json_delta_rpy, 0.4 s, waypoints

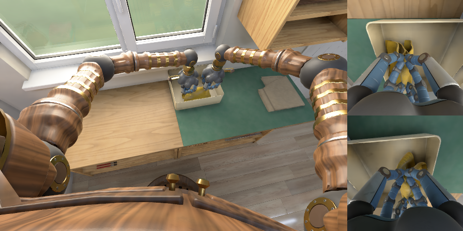R 789 -113 954, 4 8 -100, -87 49 0, 12, tips 0 -15 179, 11 -2 179, 1 17 179, -15 -1 179. L 740 19 953, 8 -3 -100, 42 91 1, 5, tips 0 12 179, 15 -2 179, 2 -13 179, -13 1 179. Base. Camera 104 9 1777, 46 7 -88, 15 -99 0

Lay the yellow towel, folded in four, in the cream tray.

{"right": {"position": {"x": 74.0, "y": 27.5, "z": -25.8}, "rotation": {"roll": 4.3, "pitch": -10.4, "yaw": -0.5}, "grip": 0.00, "thumb": {"thumb_x": 0.0, "thumb_y": 25.9, "thumb_z": -17.3}, "index": {"index_x": -37.4, "index_y": 1.7, "index_z": -29.2}, "middle": {"middle_x": -1.6, "middle_y": -37.6, "middle_z": -26.9}, "ring": {"ring_x": 35.8, "ring_y": 0.3, "ring_z": -26.9}}, "left": {"position": {"x": 73.8, "y": 27.7, "z": -25.5}, "rotation": {"roll": 4.1, "pitch": -10.6, "yaw": -0.2}, "grip": 0.00, "thumb": {"thumb_x": 0.0, "thumb_y": -26.6, "thumb_z": -18.3}, "index": {"index_x": -37.0, "index_y": 2.5, "index_z": -28.1}, "middle": {"middle_x": -2.4, "middle_y": 37.0, "middle_z": -28.0}, "ring": {"ring_x": 36.1, "ring_y": -0.5, "ring_z": -27.2}}, "base": {"forward": 0.0, "left": -0.1, "turn_left": 0.0}}
